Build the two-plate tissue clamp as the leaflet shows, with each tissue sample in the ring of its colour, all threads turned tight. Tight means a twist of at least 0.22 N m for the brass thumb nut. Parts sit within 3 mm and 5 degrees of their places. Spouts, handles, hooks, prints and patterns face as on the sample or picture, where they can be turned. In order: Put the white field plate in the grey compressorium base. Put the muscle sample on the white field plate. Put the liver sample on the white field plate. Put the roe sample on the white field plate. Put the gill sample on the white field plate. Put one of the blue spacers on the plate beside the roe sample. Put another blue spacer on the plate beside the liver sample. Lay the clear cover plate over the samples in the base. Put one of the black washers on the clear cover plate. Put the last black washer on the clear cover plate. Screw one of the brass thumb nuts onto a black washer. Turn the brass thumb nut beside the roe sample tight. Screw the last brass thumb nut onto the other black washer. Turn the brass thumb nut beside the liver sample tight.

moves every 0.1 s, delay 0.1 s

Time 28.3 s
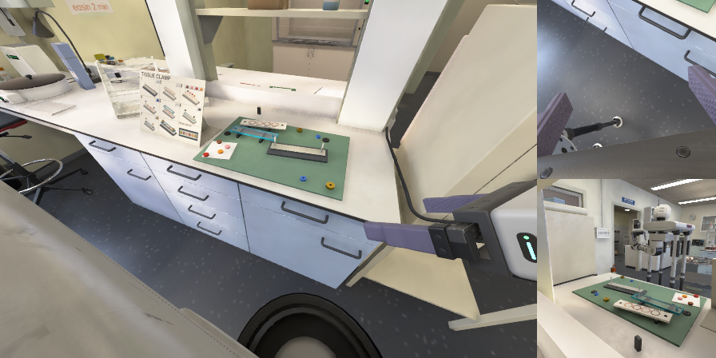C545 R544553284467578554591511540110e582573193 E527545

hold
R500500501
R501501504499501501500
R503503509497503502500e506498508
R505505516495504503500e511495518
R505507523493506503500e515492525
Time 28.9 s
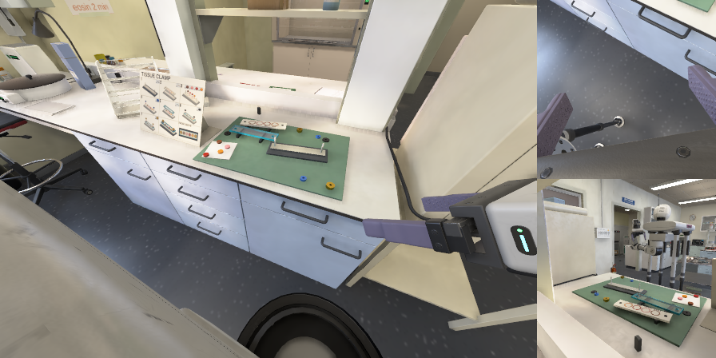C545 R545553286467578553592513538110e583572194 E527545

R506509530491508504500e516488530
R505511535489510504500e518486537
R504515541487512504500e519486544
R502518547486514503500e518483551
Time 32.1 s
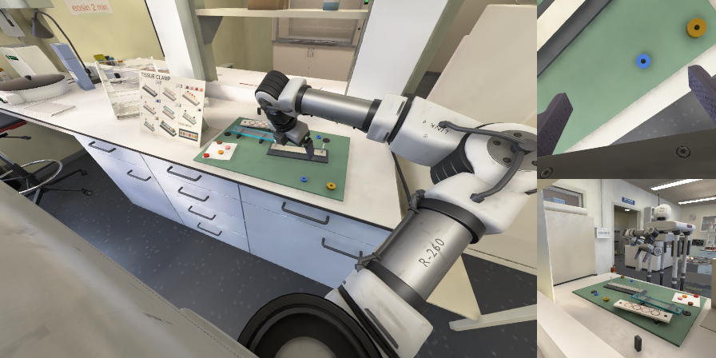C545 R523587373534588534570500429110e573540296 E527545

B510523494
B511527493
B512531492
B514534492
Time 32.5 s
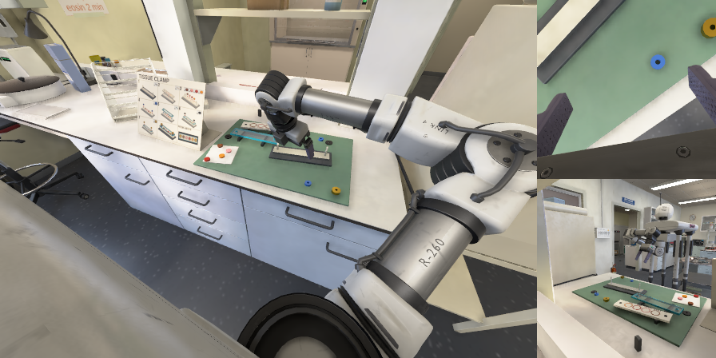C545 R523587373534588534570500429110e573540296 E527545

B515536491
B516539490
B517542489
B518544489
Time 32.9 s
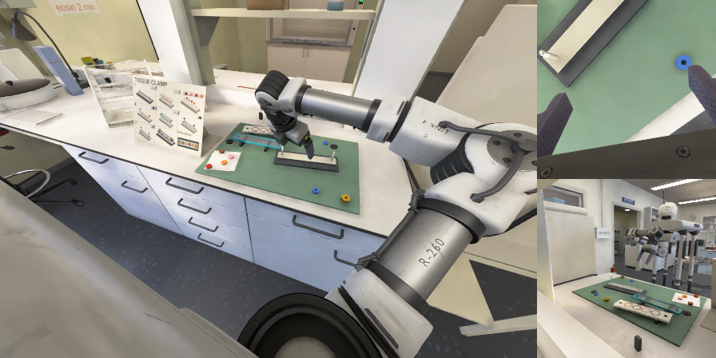C545 R523587373534588534570500429110e573540295 E527545

B519546489
B519547489
B520547489
B520547488
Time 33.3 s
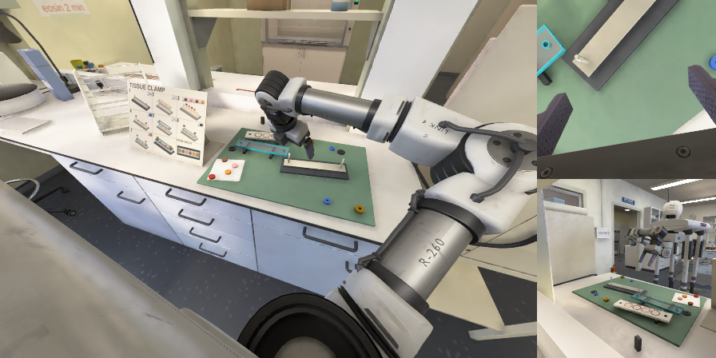C545 R523587373534588534570500429110e573540295 E527545

B520548488
B519548488
B519547489
B519545489
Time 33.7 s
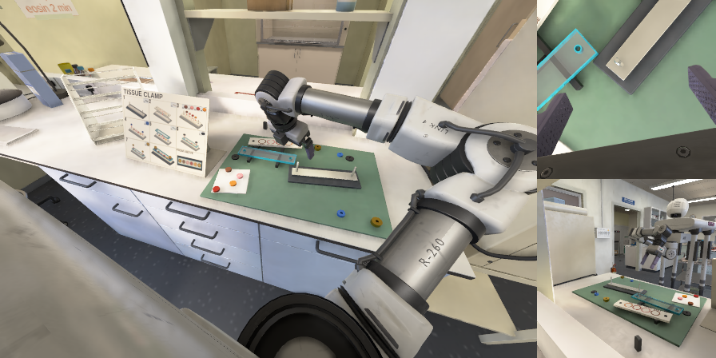C545 R523587373534588534570500429110e573540295 E527545

B518543489
B517541489
B516539490
B515537491
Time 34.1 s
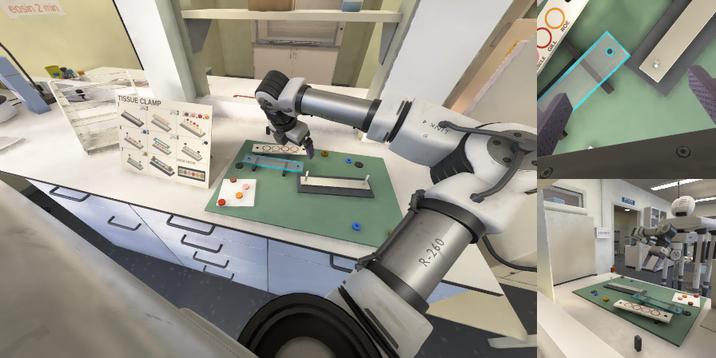C545 R523587373534588534570500429110e573540295 E527545

B514534492
B512530493
B511526494
B509522494
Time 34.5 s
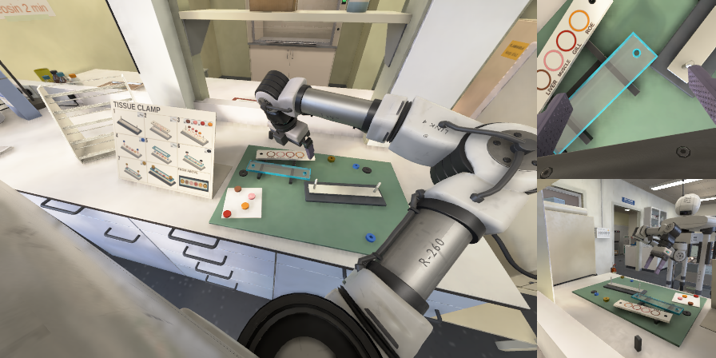C545 R523587373535588534570500429110e573540295 E527545

B508518495
B506514496
B504510498
B502506499
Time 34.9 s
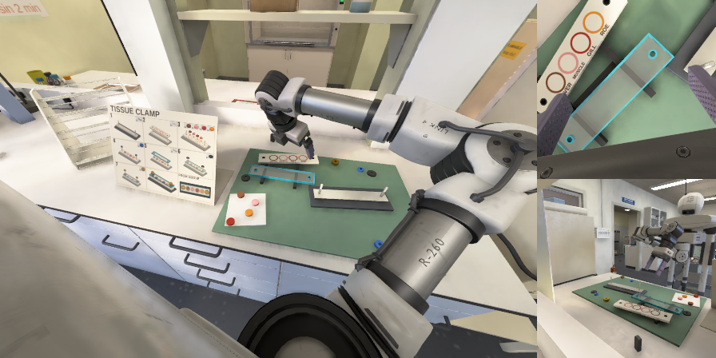C545 R523587373535588534570500429110e573540295 E527545

hold
hold
hold
E491500
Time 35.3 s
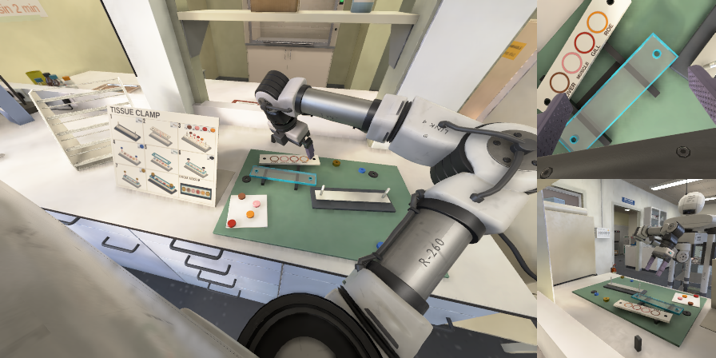C545 R523587373534588534570500429110e573540295 E527545

E468501
E438502
E415502
E412502
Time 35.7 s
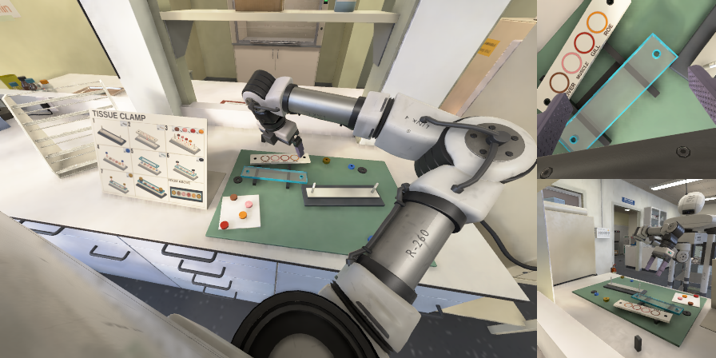C545 R510587374531588537576500435110e567540302 E521545

E433502
hold
hold
hold
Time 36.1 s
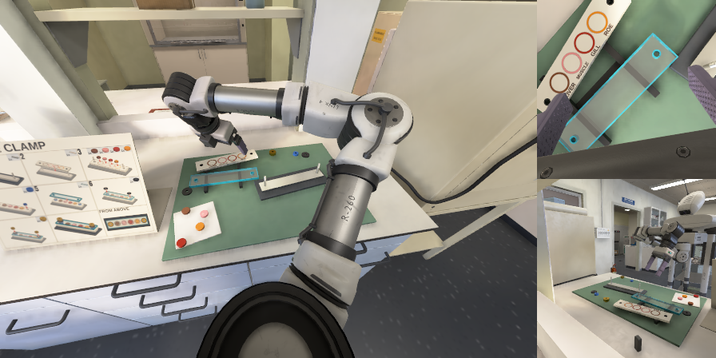C546 R466587370519588545592500461110e542540318 E504545

hold
hold
hold
R498493505500502500473e496505505
R495487511500506500500e488510511
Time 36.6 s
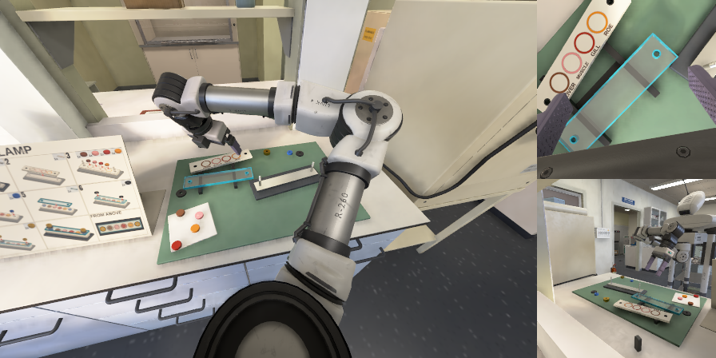C546 R464587370518588545593500463110e540540319 E503546

R491491519500512500500e476508515
R488499525500516500500e468504516
R488506527501519499500
R488508526501519499500
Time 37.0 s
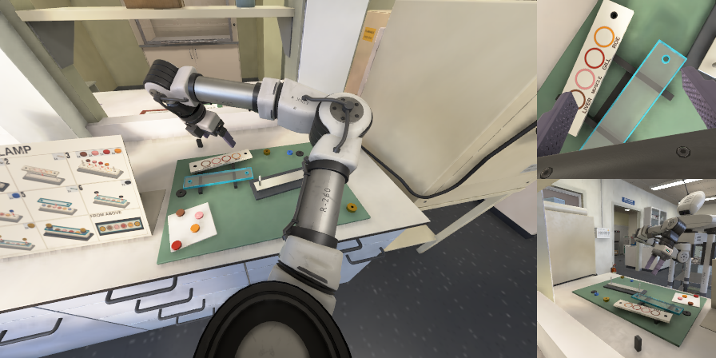C546 R460584378525588541585500448091e532542324 E503546

R489509524501520499500
R489509524501520500500e464502509
R490510523501519500500e463503508
R489511523501519500500
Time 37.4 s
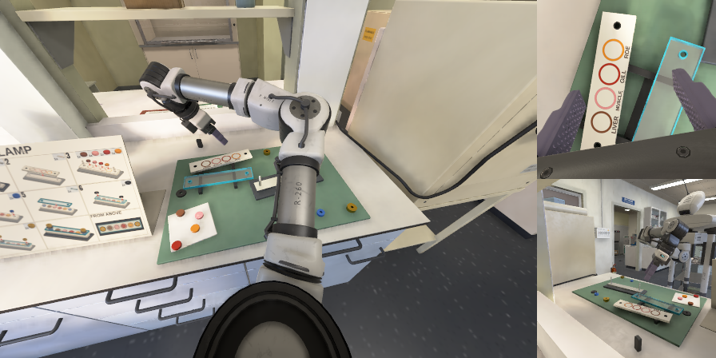C546 R455588388537587533567500426083e517544329 E503546

R489513523500519500500
R489515523500519500500
R491517519501516499500
R493518514501511499500
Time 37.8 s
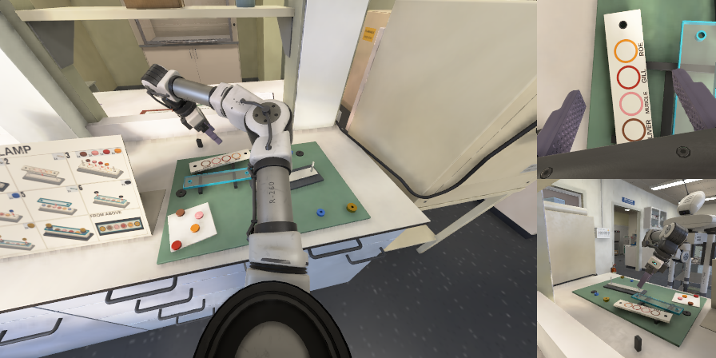C546 R451593397544587522545499411083e502548333 E503546

R497512507501506500500
R499505503
R500500500
hold
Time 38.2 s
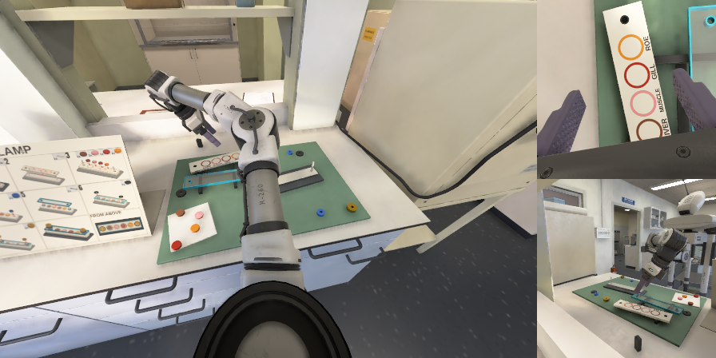C546 R450597400546587519538500407083e495552334 E503546

hold
R501511499
R502522497500499500500
R503532496
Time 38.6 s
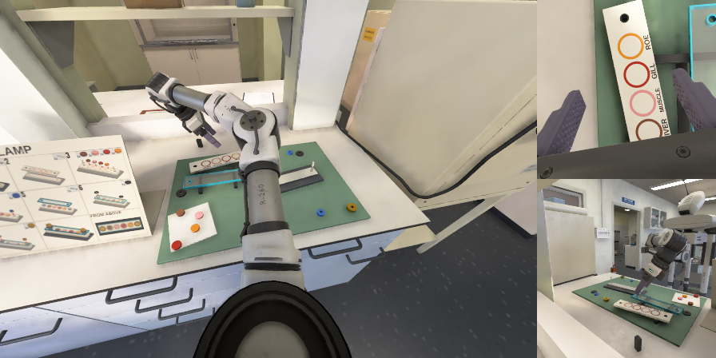C546 R450600399546587519538500408083e495553334 E503546

R504532496500499500500
R503528497
R502520498
R500510499
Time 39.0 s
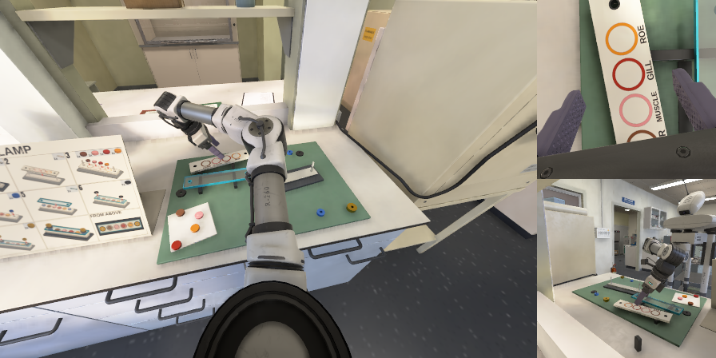C546 R451611398546587520540500408083e499558335 E503546

hold
R500500500
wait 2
R500512500
R500523500
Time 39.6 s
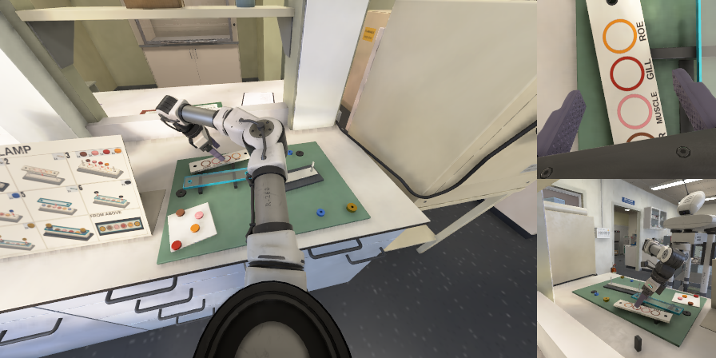C546 R451613398545587520540500408083e499559336 E503546

R501527500
R501520500
R500511500
hold
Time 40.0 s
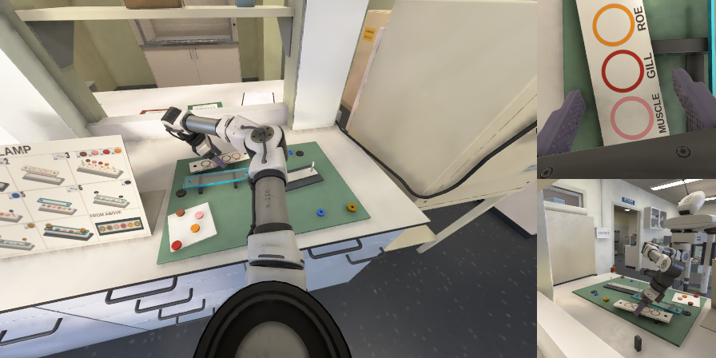C546 R452622398546587520539500408083e500563337 E503546

hold
R500500500500500500473
hold
hold
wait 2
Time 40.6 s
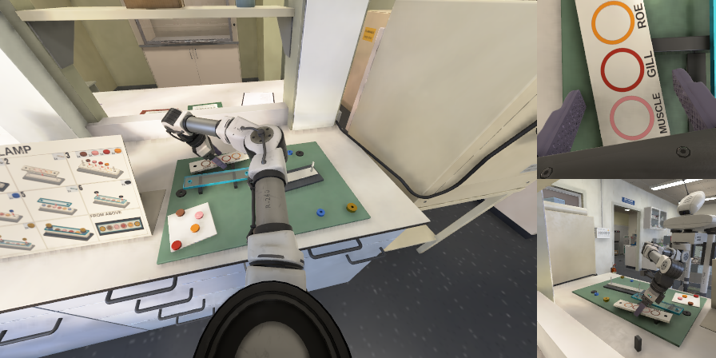C546 R451623398546587520539500408083e500564337 E503546

hold
hold
hold
R506488499500500500490
R515477498500500500490
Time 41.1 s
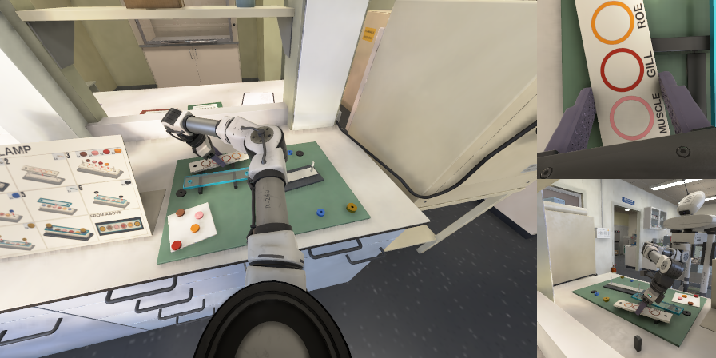C546 R451623398546587520539500408059e500564337 E503546

R532471497500501500490
R546474495
R556480494
R558484494
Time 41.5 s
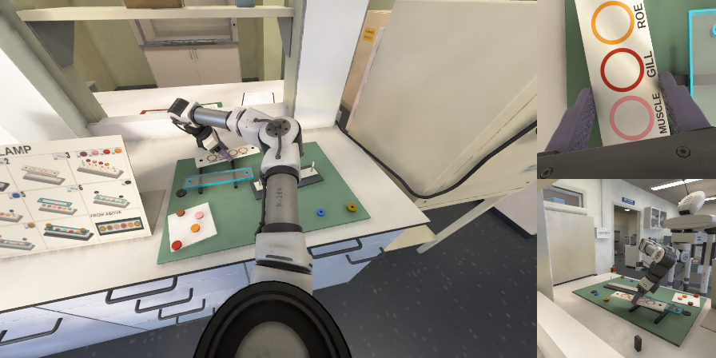C546 R462614397546587519539500408059e511557335 E503546

R559487494499501500500
R559487493
R559488493500502500500
R559488493
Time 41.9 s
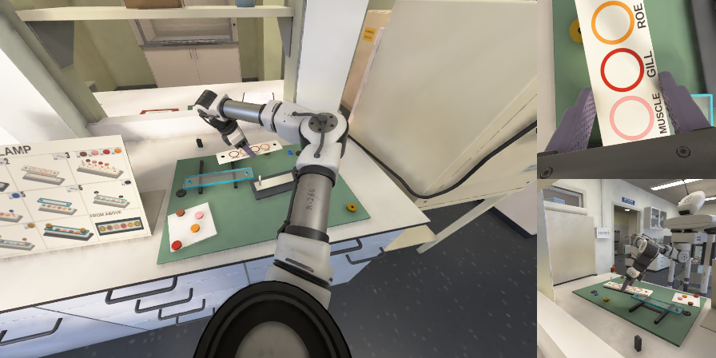C546 R486608394545587519538500408059e531551328 E503546

R558488494
R559488493500501499500
R559490493
R557493493500501500500e534498474
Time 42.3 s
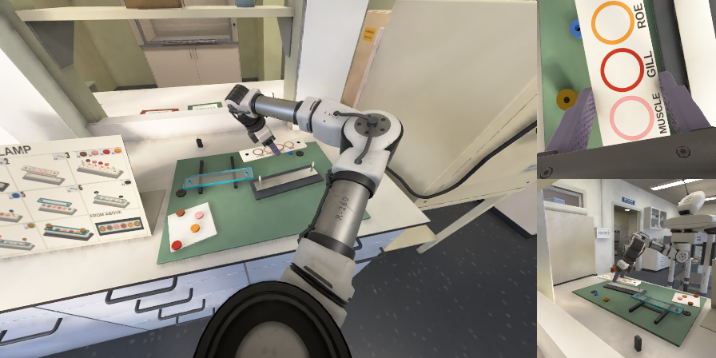C546 R509603391546587518537500407059e548547318 E503546

R548501494499501500500
R536508496
R519507498
R507503499
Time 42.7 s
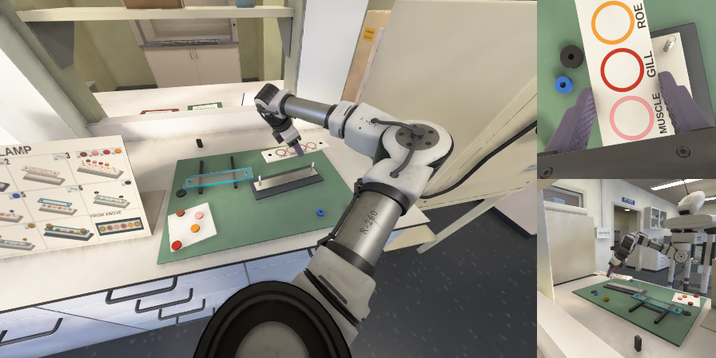C546 R529603389546587517536500407059e559548310 E503546

hold
hold
R492498490
R485496479
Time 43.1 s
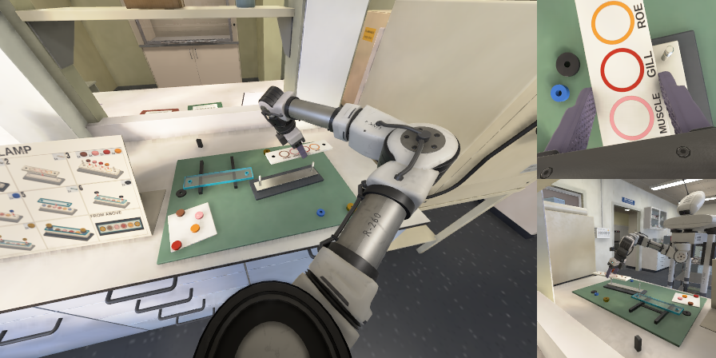C546 R531604389547587517536499407059e561548309 E503546

R477499467
R474505463500501500500
R476512467
R483514476
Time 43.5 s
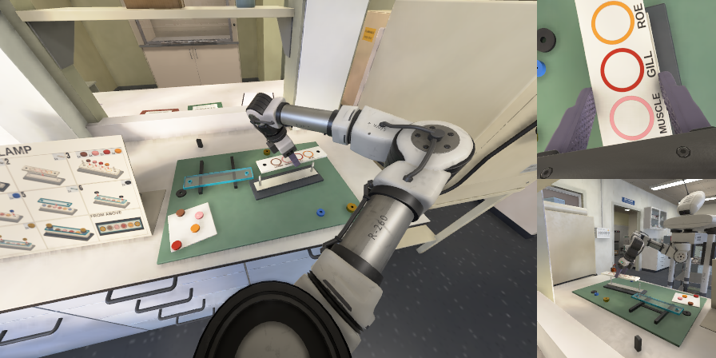C546 R523605378547587518536500407059e562546306 E503546

R491510487
hold
hold
hold
R500501500
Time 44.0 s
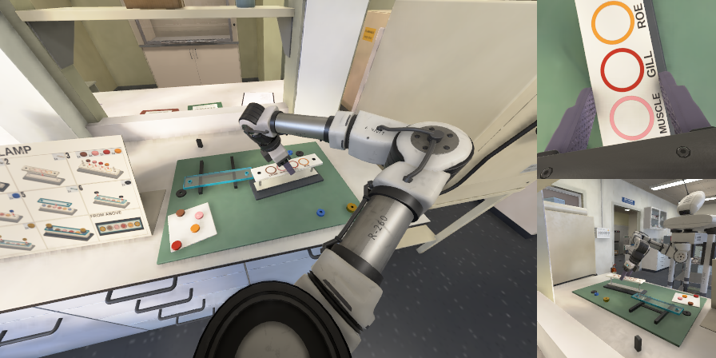C546 R518608371547587517535499406059e562546306 E503546

R500503499
R500505499
R500506500
R500506500
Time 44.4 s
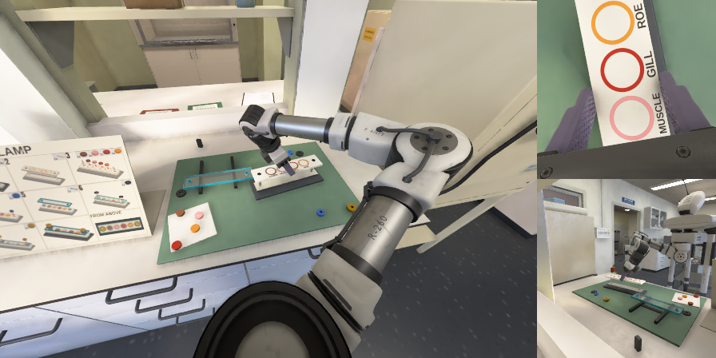C546 R519610371547587517535499406059e562547306 E503546

R499506500
R499505500
R500505500
R500506500
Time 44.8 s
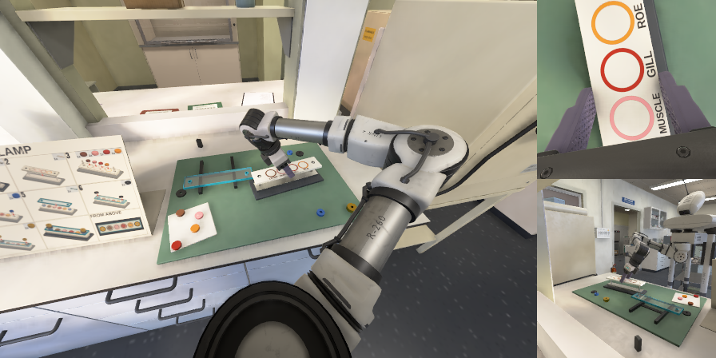C546 R518612371547587517535499406059e562548307 E503546

R500506500
R500506500
R500506500
R499506500
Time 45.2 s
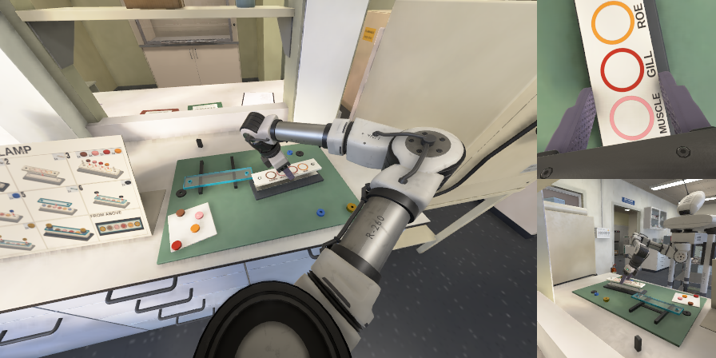C546 R519615371547587517535499406059e562549307 E503546

R499505500
R500505500
R500506500
R500506500
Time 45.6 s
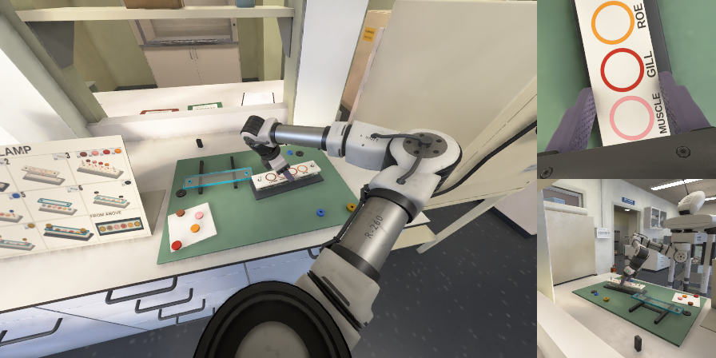C546 R519617371547587517535499406059e562550308 E503546

R500506500
R500505500
R500505500
R500505500
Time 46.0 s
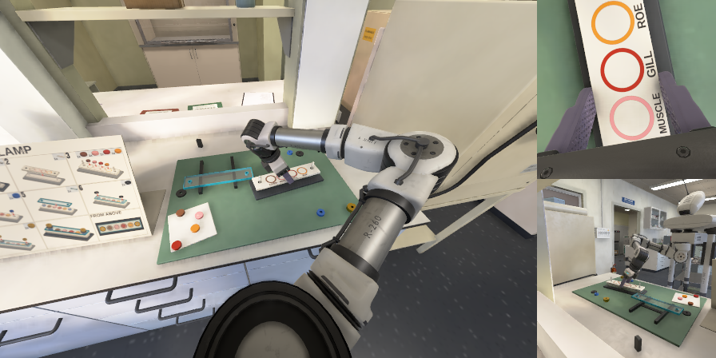C546 R519620371547587517535499406059e563551308 E503546

R500506500
R500505500501500500513
hold
R500501500500500500500
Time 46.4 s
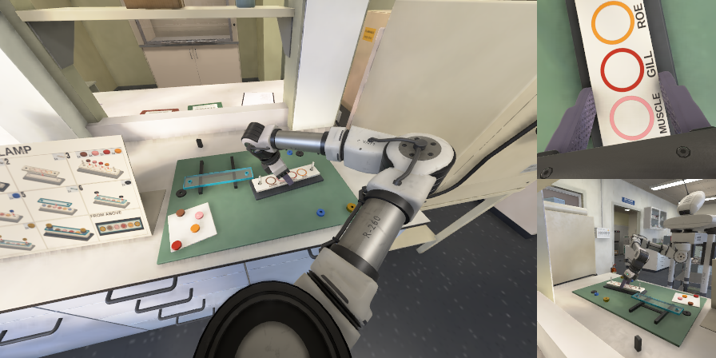C546 R519622371547587518535500406059e563552309 E503546

hold
hold
hold
hold
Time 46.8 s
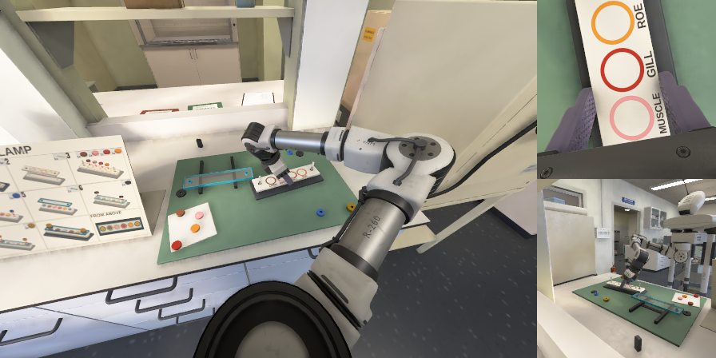C546 R519622371547587517535500406063e563552309 E503546

hold
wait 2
R499487499500499500500
R496473498500497500463
R485462492500493501500
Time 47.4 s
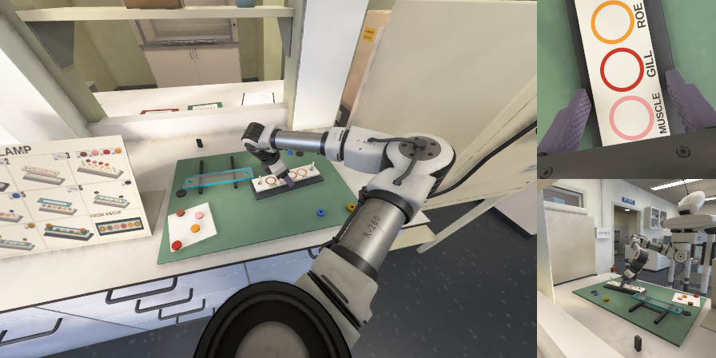C546 R519622371547587517535500406072e563552308 E503546

R472462486500490501500
R459471479499487501500
R451483476499486501500
R448494473499485501500e483497514
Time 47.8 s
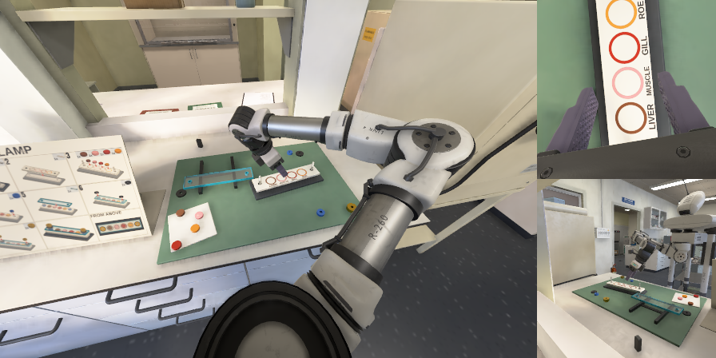C546 R509607366543587523547500412051e561544307 E503546

R447500473499485501500
R447503473499485501500
R446503473499484501500
R446503472499484501500
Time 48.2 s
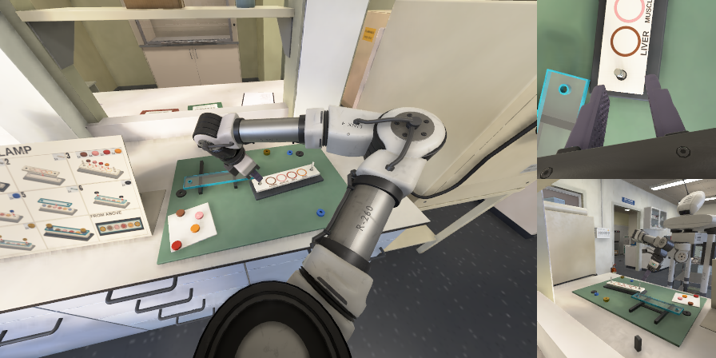C546 R488606355536588531565500424035e553543313 E503546

R447503472499485501500
R447503472499485501500
R447505472499485501500
R447509472499486501500
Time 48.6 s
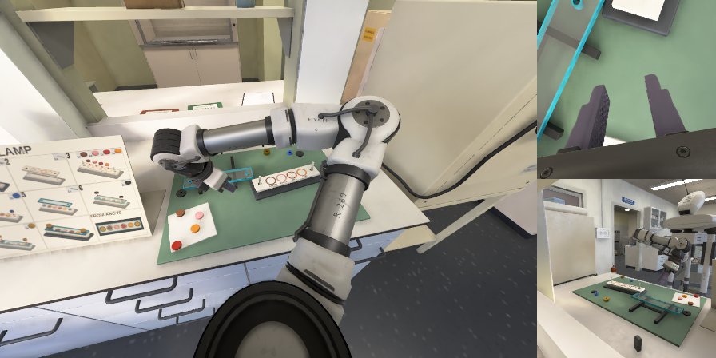C546 R466607344528589537579500439035e539542321 E503546

R451515474499488501500
R463522481499490501500e465513516
R477525489499493501500
R490518495499496501500
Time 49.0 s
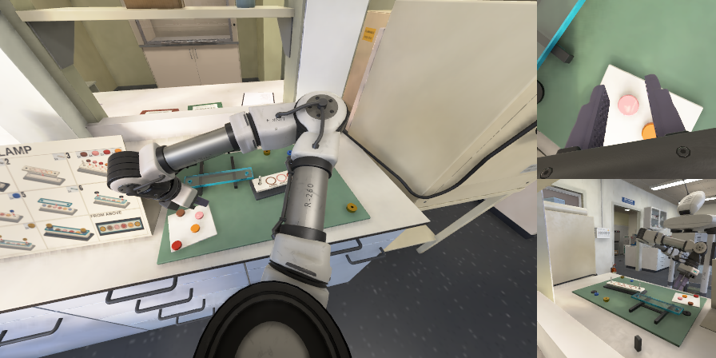C546 R448612334521589540589500454035e522543328 E503546

R497507498500498500500
hold
hold
hold
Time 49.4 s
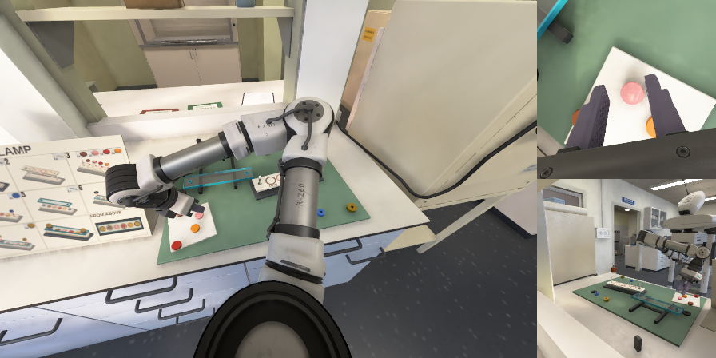C546 R445617332519589541591500457035e519546330 E503546

R501509500
R501518499
R501521499
R500517499
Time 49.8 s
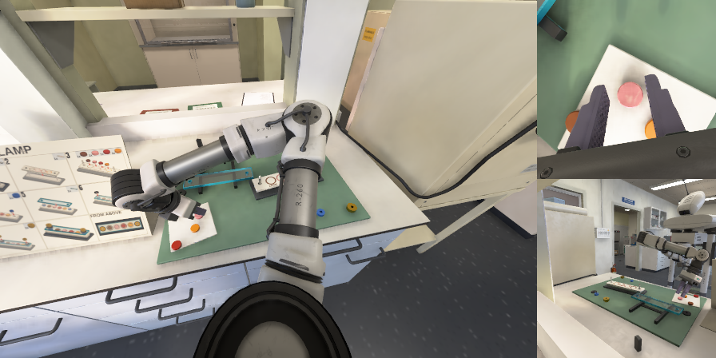C546 R445620332519589541590500457035e519548331 E503546

R500510500
hold
R500500500
R500499500500500500493
hold
